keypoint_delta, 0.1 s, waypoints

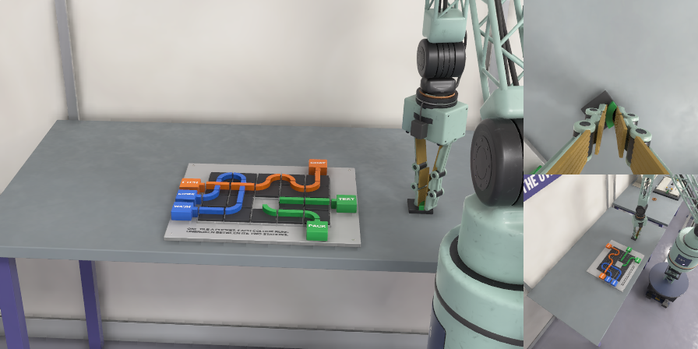R 381 891 1639, 0 100 0, 64 0 -77, 16. Base. Camera 926, 0 45 89, 100 0 0

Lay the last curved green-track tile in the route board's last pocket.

R498474499512500489490500514 B501500500
